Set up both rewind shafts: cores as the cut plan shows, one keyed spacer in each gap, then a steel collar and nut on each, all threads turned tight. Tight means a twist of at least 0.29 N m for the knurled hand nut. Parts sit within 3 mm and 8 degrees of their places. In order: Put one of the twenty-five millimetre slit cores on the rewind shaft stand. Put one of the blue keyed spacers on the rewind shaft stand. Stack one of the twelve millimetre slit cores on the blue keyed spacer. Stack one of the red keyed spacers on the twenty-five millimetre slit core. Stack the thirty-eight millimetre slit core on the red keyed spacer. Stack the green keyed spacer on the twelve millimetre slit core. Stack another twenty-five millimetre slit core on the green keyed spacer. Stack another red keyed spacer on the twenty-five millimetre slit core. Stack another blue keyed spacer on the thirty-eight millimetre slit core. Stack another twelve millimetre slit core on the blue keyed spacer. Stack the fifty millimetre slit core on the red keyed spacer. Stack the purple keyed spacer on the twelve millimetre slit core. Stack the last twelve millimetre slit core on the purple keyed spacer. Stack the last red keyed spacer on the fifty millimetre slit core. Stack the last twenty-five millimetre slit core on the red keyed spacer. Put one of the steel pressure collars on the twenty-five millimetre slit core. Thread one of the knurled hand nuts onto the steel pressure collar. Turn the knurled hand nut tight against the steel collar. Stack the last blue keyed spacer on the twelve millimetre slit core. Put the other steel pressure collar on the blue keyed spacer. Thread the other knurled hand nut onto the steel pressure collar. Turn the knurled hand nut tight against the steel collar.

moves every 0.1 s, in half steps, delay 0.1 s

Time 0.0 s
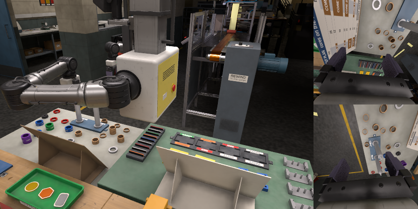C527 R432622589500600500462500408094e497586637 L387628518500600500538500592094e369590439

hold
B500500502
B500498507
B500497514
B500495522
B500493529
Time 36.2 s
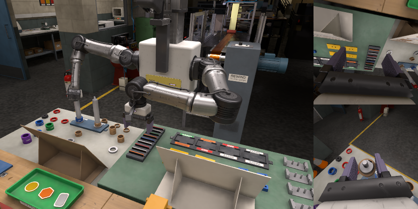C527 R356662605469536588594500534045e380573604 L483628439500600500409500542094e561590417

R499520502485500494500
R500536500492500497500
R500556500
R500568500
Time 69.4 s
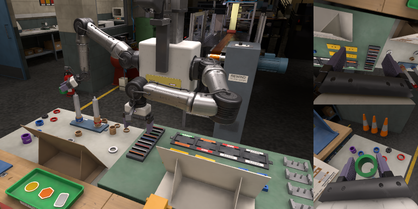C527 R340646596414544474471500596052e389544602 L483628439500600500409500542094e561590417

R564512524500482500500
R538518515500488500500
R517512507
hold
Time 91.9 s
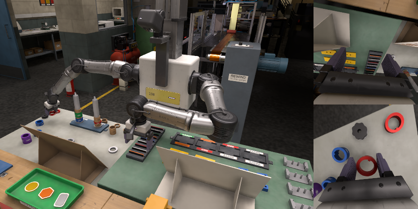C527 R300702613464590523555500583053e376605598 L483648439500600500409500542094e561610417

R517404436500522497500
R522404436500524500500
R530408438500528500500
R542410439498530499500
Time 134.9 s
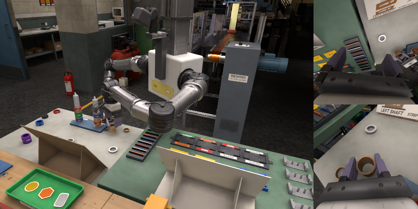C527 R427704568530544415406500467045e413624662 L446648487500600500439500579094e506609431

R494398552
R494402562
R492406569
R488408571e597448571
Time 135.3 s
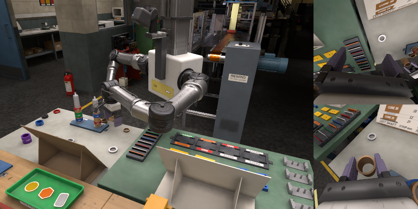C527 R426684577529544415406500467045e425610676 L446648487500600500439500579094e506609431

R480410572e596452558
R468414571e586458545
R452420569
R437426566
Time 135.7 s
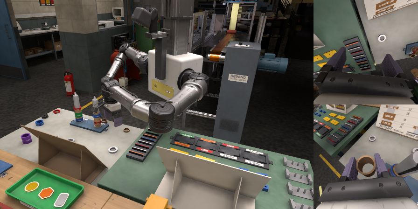C527 R422666592530544415406500467045e443599688 L446648487500600500439500579094e506609431

R425436562
R414442556
R405450549
R398456542
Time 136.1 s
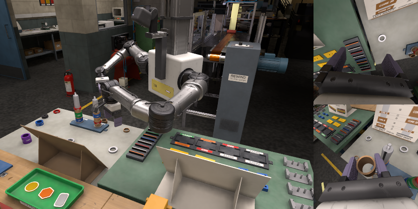C527 R407652604530544415406500467045e450596691 L446648487500600500439500579094e506609431

R393462531
R391464520
R388472500
R388480480
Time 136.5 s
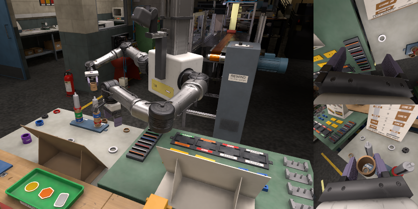C527 R386644611530544415406500467045e441598687 L446648487500600500439500579094e506609431

R395492458
R404502445
R423512449
R445518463
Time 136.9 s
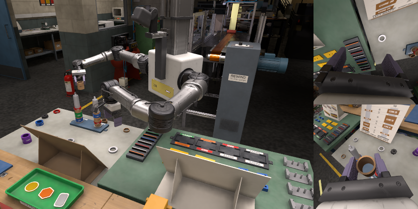C527 R365642605530544415406501466045e424604676 L446648487500600500439500579094e506609431

R473516480
hold
R498502499
hold
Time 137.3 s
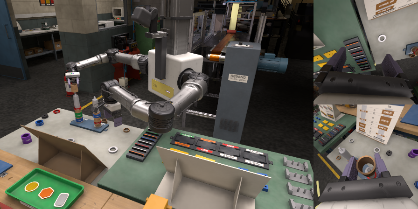C527 R358644600530544415406500467045e418607670 L446648487500600500439500579094e506609431

R500504500
R500514500
R500526500
R500534500
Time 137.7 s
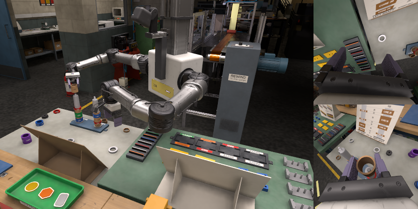C527 R358645600530544415406500467045e418608670 L446648487500600500439500579094e506609431

R500532500
R500526500
R500520500
R498516499
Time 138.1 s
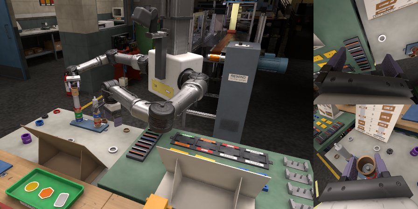C527 R358651600530544415406500467045e417609669 L446648487500600500439500579094e506609431

R498516499
R500526500
R500538500
R500548500
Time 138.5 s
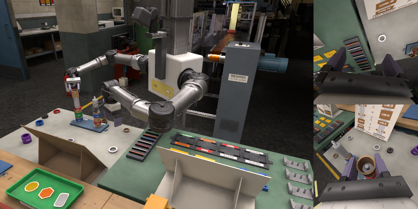C527 R358655600530544415406500467045e416610668 L446648487500600500439500579094e506609431

R500554500
R500556500
R500554500
R500550500
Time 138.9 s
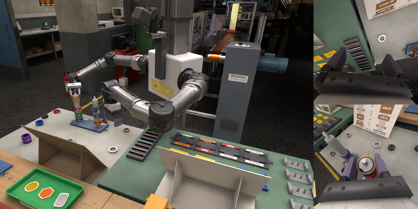C527 R358666600530544415406500467045e414613666 L446648487500600500439500579094e506609431

R500546500
R500532500
R500518500502500501519
R500508500
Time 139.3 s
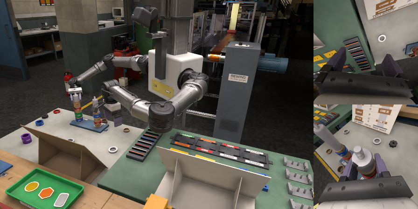C527 R358675600530543415406500467045e412617663 L446648487500600500439500579094e506609431

hold
hold
hold
R500500500
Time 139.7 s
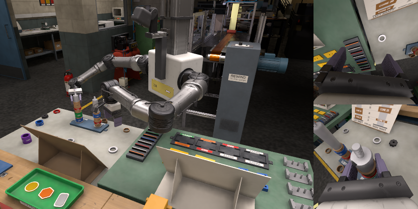C527 R358676600530544415406500467051e412617663 L446648487500600500439500579094e506609431

hold
hold
hold
hold
R492486524 L519490477500488500500
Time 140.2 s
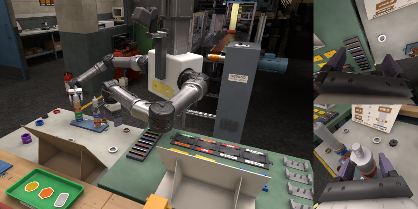C527 R358676600530544415406500467064e412617663 L446648487500600500439500579094e506609431

R483472550 L541480453500476500500
R477458572 L561470433500466500500
R480450575 L569466426500462500500
R499432559 L571458420500462500500
